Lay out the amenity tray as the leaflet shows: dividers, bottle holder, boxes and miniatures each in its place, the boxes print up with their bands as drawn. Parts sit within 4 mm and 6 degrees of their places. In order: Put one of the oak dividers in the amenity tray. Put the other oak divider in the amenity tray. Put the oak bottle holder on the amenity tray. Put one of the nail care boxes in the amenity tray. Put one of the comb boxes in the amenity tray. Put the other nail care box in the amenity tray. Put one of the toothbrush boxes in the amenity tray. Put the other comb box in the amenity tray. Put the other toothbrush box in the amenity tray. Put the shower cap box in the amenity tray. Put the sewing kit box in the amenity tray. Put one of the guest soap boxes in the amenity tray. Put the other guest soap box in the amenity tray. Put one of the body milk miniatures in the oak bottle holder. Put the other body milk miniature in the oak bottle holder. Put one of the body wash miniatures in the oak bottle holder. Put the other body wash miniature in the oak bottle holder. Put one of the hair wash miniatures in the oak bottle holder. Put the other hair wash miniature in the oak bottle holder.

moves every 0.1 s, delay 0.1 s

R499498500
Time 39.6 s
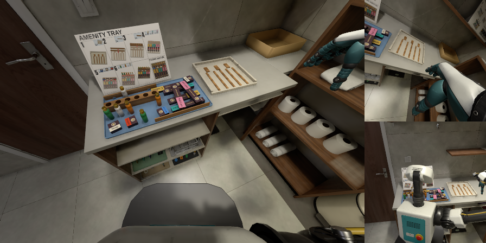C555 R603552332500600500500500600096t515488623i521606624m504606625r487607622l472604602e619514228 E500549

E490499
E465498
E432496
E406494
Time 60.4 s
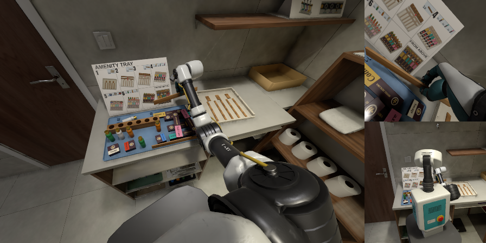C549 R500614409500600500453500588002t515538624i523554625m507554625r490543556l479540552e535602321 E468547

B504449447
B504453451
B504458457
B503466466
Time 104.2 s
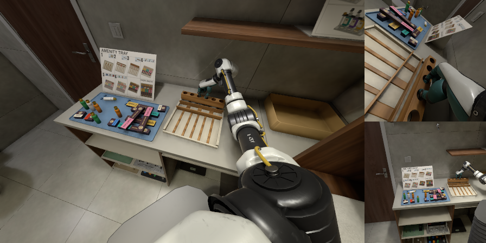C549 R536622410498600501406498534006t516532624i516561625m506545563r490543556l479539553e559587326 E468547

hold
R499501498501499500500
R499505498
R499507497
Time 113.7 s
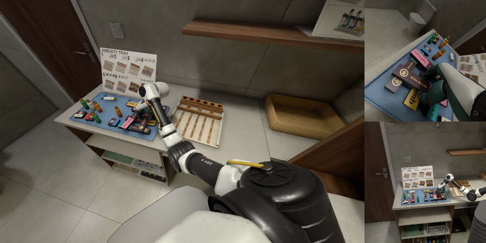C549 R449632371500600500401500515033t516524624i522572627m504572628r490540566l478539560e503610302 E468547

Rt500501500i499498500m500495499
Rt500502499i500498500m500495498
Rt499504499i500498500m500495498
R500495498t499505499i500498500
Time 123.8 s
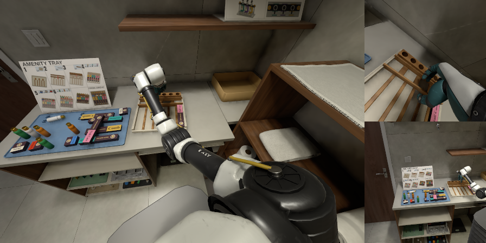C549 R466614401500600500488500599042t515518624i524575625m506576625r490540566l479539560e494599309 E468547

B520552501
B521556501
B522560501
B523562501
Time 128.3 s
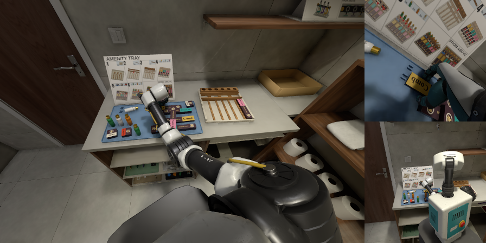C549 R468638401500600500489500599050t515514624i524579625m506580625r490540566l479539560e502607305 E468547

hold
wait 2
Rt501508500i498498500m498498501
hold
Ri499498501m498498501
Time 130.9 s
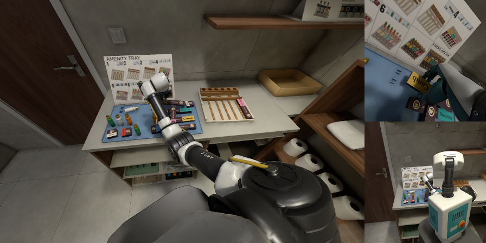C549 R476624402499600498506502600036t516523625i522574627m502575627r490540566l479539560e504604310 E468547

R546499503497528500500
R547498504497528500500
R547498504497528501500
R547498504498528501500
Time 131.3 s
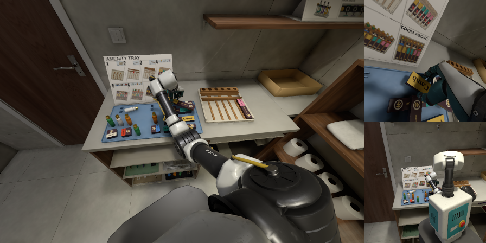C549 R495624404497600494543506590036t516523625i522574627m502575627r490540566l479539560e511603314 E468547

R547498504498528501500
R547498504498528501500
R547497503498528502500
R547498503498528502500
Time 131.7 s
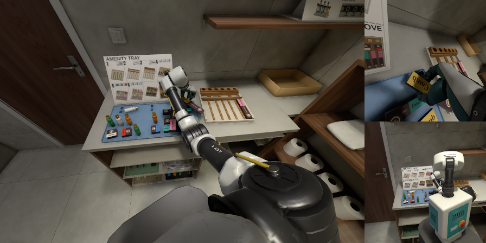C549 R513624406492599494574510566036t516523625i522574627m502575627r490540566l479539560e519600319 E468547

R547498503498528502500
R547498503498528503500
R545498503499527503500
R542497503499525502500
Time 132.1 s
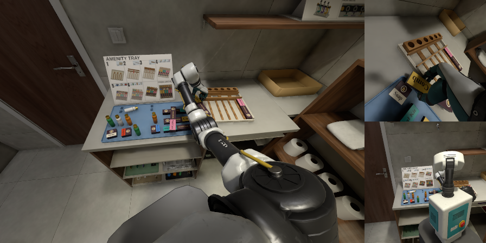C549 R532625408486599495593515533036t516523625i522574627m502575627r490540566l479539560e527594325 E468547

R534498501499520501500
R523497500500513501500
R512498499501507501500
R505498499500504500500
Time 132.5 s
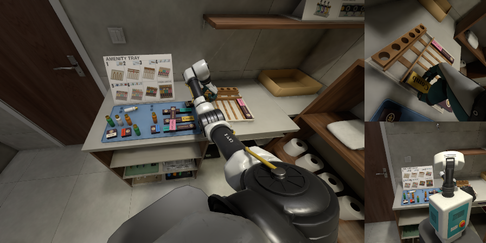C549 R544624409483598498598517509036t516523625i522574627m502575627r490540566l479539560e531590328 E468547

R502498498
hold
R500498498
hold
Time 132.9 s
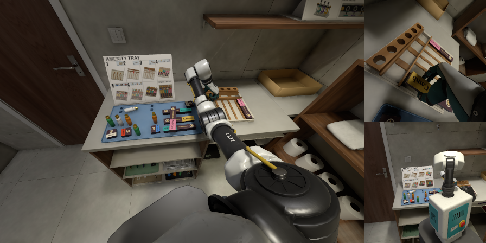C549 R545625409483598498598517506036t516523625i522574627m502575627r490540566l479539560e531589328 E468547

hold
R499503499499499501500
R499508498497498501500
R499511498
R499511499
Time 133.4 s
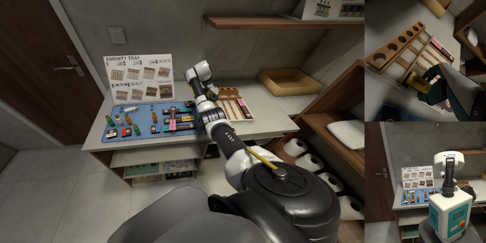C549 R545628409482598495598518508036t516523625i522574627m502575627r490540566l479539560e531588329 E468547

R500511499
R500510499
R499508499
R499506499
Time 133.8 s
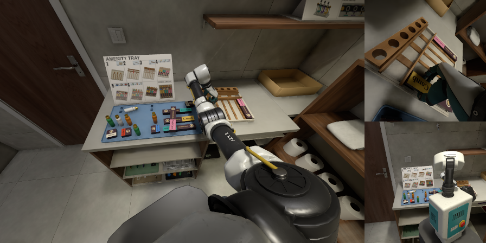C549 R545633409482598495598518508036t516523625i522574627m502575627r490540566l479539560e531589328 E468547

R499503499
R499502498
hold
Rt499499500
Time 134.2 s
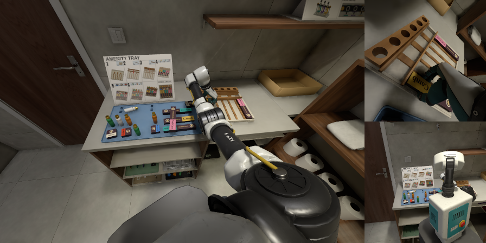C549 R545634410482598496598518508036t516523625i522574627m502575627r490540566l479539560e530589328 E468547

Rt499498499
Rm500498500
Rt499498499
Rt499500500i500499500m500499500
Rt500501501i500501500m500501500
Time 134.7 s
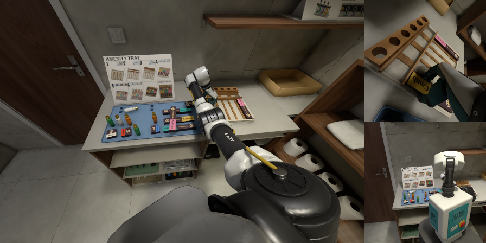C549 R545634410482598496598518508038t515520624i522573627m502573627r490540566l479539560e530589328 E468547

Rt501499501i500503500m500504500
Rt501497501i500505500m500506500
Rt501493500i500509499m501505499
Ri501508499m502503499
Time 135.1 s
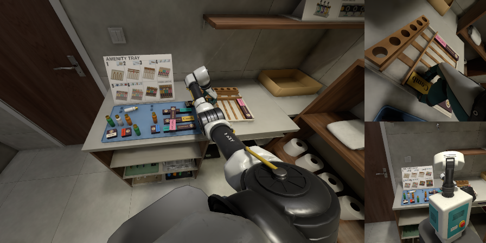C549 R545634410482598496598518508042t516519625i522575627m502577627r490540566l479539560e530589328 E468547

Rt499498499i501506498m502501498
Ri502503499m503499499
R501492498500499500500i502501499
R499480498500497500500t500501500i501500500m501499500
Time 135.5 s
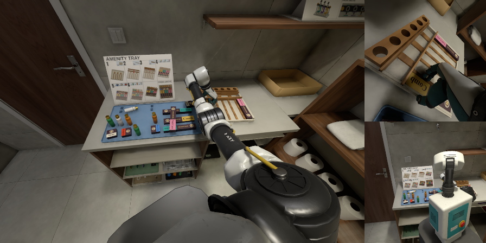C549 R545634410482598495598518508049t515516624i523581625m505578625r490540566l479539560e530589328 E468547

R495473495500493500500i500497500
R490476492501486499500
R485485489501477499500
R480493487501469499500
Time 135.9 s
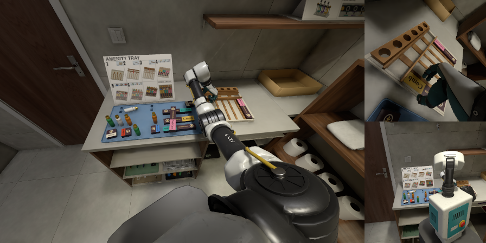C549 R542626408484598494596517522047t515516624i524578625m506578625r490540566l479539560e532594325 E468547

R477497485501465498500i500499500
R475498484501464498500
R475498484502464498500
R476498484502463499500
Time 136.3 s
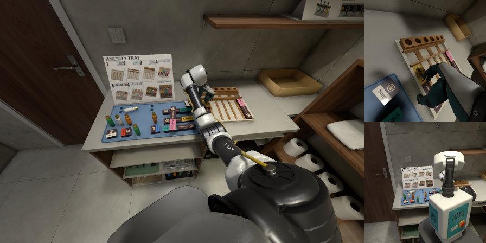C549 R533625403490599489576515564046t515516624i524578625m506578625r490540566l479539560e535605317 E468547

R476498484502463499500
R476498484502463499500
R476499484502464500500
R476499483502464500500
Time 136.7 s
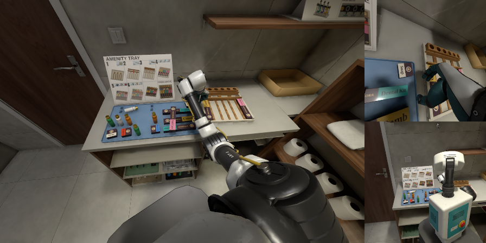C549 R524625397498599489535511593046t515516624i524577625m506578625r490540566l479539560e539613310 E468547

R477498484502464500500
R476498484502463501500
R477498484502463501500
R477498483502464501500
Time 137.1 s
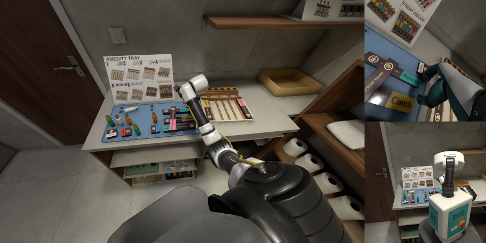C549 R515625391503600492485508599046t515516624i524577625m506578625r490540566l479539560e544615307 E468547

R477498483502463502500
R477498484501463502500
R477498484501463502500
R476498484501464502500
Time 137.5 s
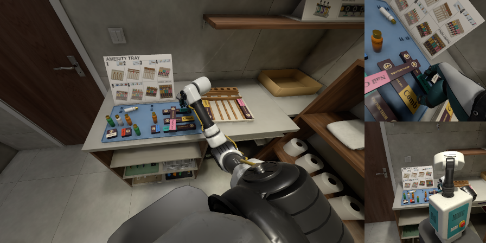C549 R506625385505600496439506579046t515516624i524577625m506578625r490540566l479539560e548615306 E468547

R477498484501464502500
R477498484501464503500
R477498484500464503500
R479498485500465502500
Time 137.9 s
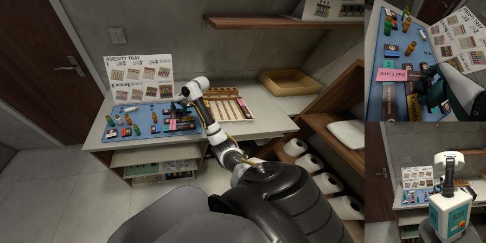C549 R496625379503600500408502539046t515516624i524577625m506578625r490540566l479539560e546613309 E468547

R481498487500469502500
R485498490500476502500
R490499493500485501500
R496502496
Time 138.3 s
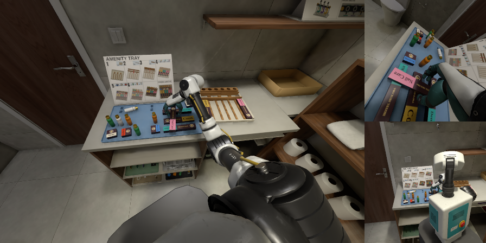C549 R489625374500600500400500500046t515516624i524577625m506578625r490540566l479539560e541611312 E468547

R499502498
R500502498
hold
R499500499
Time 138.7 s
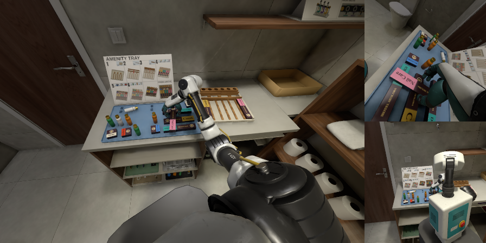C549 R489627374500600500400500498046t515516624i524577625m506578625r490540566l479539560e540612311 E468547

R499499499500500500500
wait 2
R500498499
R500500500500499500500
R500506500
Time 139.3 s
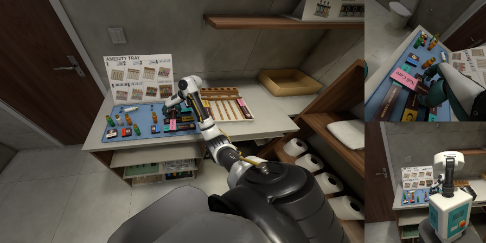C549 R489627374500600500400500498046t515516624i524577625m506578625r490540566l479539560e540612311 E468547

R500512499
R500511498
R500506499
R499502499
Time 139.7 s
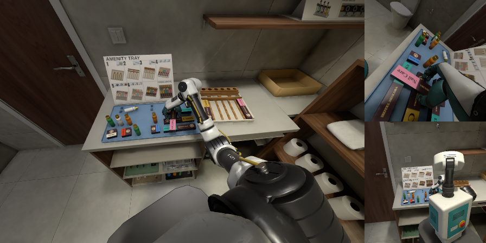C549 R489631374500600500400500497046t515516624i524577625m506578625r490540566l479539560e540613310 E468547

hold
hold
hold
Rt501508500i498498500m498498501
hold
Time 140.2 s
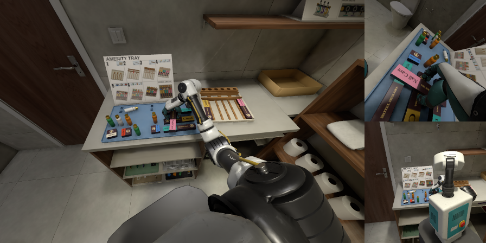C549 R489632374500600500400500497045t515518624i524577625m505577626r490540566l479539560e540613310 E468547

Rt501507500i499498501m498497501
Ri500498501
R500498499i500498501m499497501
Ri500498501
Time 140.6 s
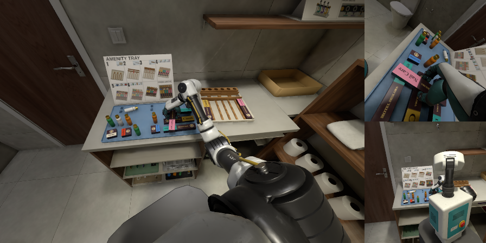C549 R489632374500600500400500497035t516524624i522574626m503574627r490540566l479539560e540613310 E468547

Ri500498500m500497500
Ri500498500m500497500
Ri500498500m500497500
Ri500498500m500497500
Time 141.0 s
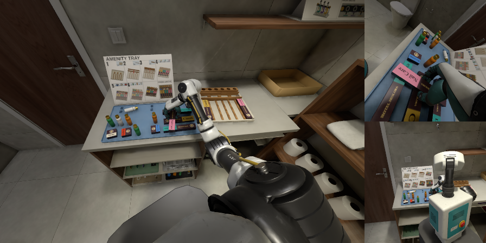C549 R489632374500600500400500497033t516524624i522572626m503571627r490540566l479539560e540613310 E468547

Rt500501500i500498500m501497500
Rt500502500i499498500
Rt499504500i499498500m501497500
R500492499t499505499i500498500
R501480499500501500500t499506499i500498500
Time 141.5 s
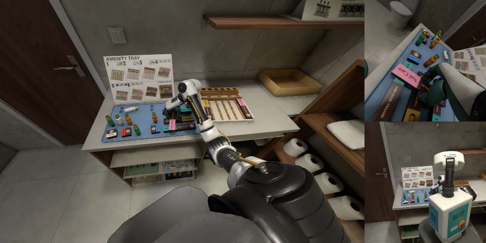C549 R489632374500600500400500497031t516524625i522571626m504570628r490540566l479539560e540613310 E468547

R506474500500505500500
R513478502500511501500
R522488504500518501500
R530495506500526501500
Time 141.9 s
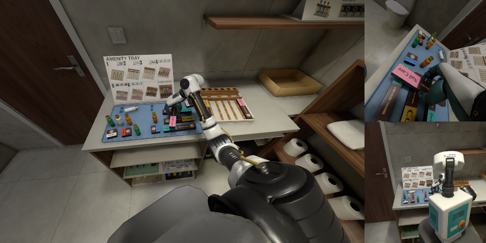C549 R493624375499600500400499508031t515525625i522571627m504570628r490540566l479539560e548611311 E468547

R535498507500530501500
R538499508501532501500
R538498509501532501500
R537498509501532501500
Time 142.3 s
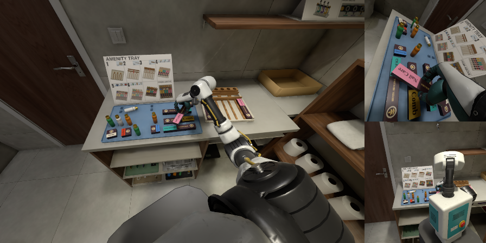C549 R507624379498600501412498547031t515525625i522571627m504570628r490540566l479539560e567609306 E468547

R537498508501533501500
R538499508501533501500
R538498508501533500500
R538498509500533500500
